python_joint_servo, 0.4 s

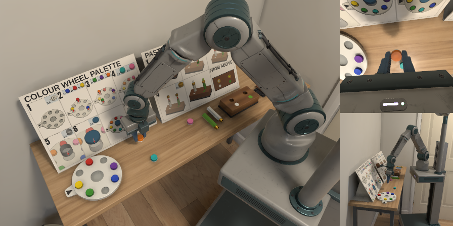R joints -41 36 -10 110 3 30 48, 481 258 84, 9 -3 -100, -30 -95 0, 24. Torso joints 580. Base. Camera -2 668 893, 43 -52 -74, -77 -64 0
arm.servo_j([-0.723, 0.635, -0.176, 1.924, 0.059, 0.531, 0.843])
arm.gripper.move(0.024)
torso.move(0.580)
base.move(0.000, 0.000, 0.000)

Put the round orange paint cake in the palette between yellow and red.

arm.servo_j([-0.801, 0.765, -0.178, 1.626, 0.066, 0.707, 0.934])
arm.gripper.move(0.000)
